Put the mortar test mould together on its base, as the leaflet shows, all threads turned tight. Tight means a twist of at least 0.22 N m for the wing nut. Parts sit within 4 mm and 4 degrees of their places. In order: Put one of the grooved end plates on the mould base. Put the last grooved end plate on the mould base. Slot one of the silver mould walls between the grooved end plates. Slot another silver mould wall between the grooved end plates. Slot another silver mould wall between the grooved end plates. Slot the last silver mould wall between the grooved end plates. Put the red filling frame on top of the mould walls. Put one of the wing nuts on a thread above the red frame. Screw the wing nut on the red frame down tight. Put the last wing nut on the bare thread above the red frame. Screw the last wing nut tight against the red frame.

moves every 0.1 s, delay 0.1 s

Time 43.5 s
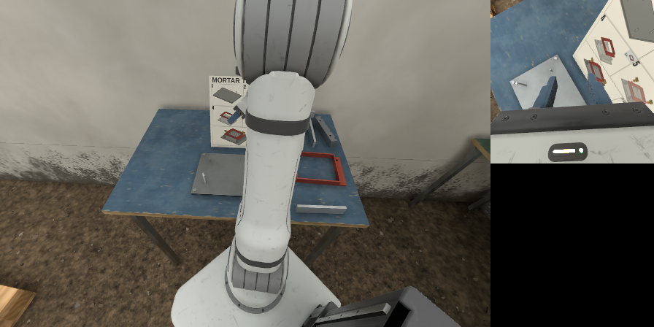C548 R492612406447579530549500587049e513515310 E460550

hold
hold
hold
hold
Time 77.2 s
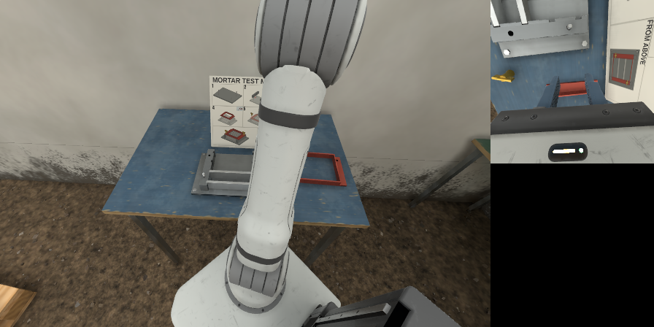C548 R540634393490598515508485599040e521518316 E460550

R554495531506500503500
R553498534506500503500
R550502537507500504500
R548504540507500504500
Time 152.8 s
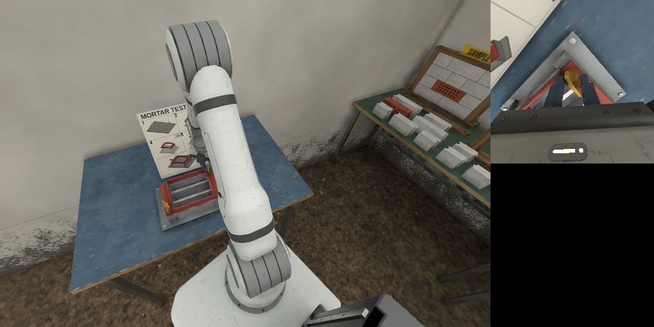C548 R463670392500600500596500473035e484535343 E460550

R501500500500500501500
hold
hold
hold
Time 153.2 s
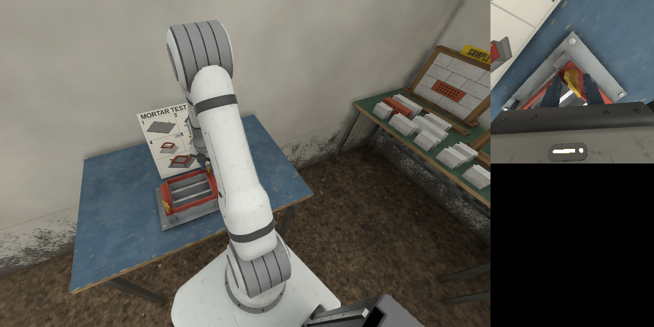C548 R463670392500600500596500473035e484535344 E460550

R500487500
R500475499500500500536
R502465496
R503463492
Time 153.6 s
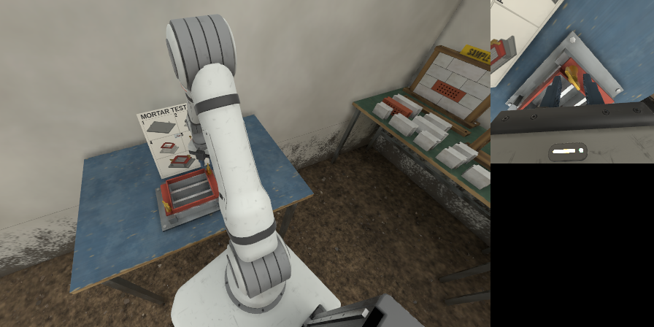C548 R463662392500600500596500473038e486530338 E460550

R504462491
R504462491
R504462491
R504464492
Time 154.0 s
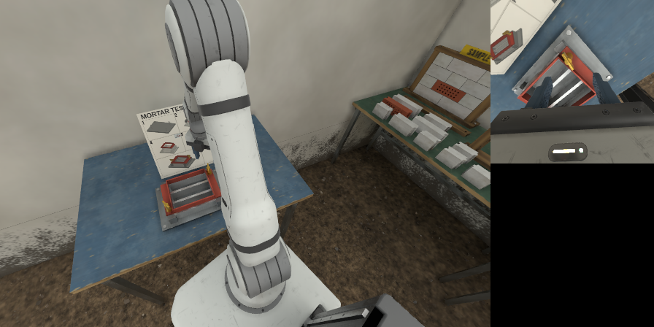C548 R465646388499600500596501473071e491523326 E460550

R503477494
hold
R500500500
hold
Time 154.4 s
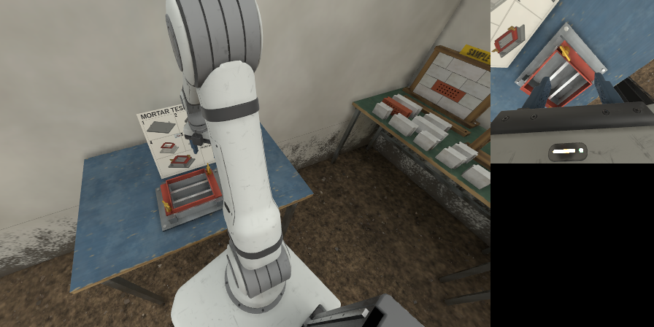C548 R466640386500600500596500473071e493520322 E460550

hold
hold
hold
hold
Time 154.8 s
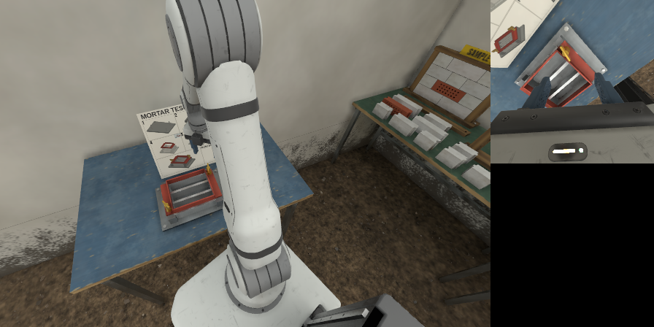C548 R465640386500600500596500473071e493521322 E460550

hold
hold
hold
hold
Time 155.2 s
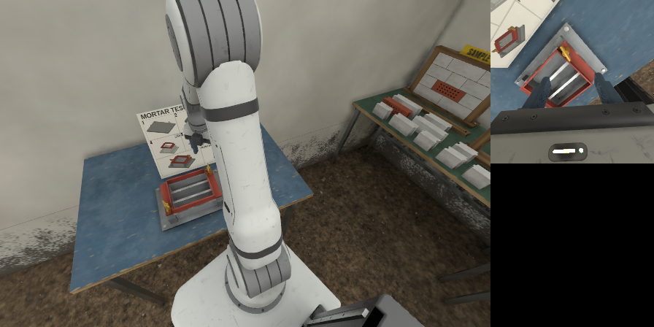C548 R465640386500600500596500473071e493521322 E460550

hold
hold
hold
hold
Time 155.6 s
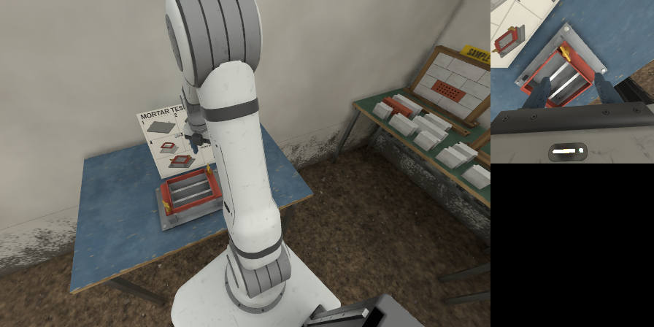C548 R465640386500600500596500473071e493521322 E460550

done
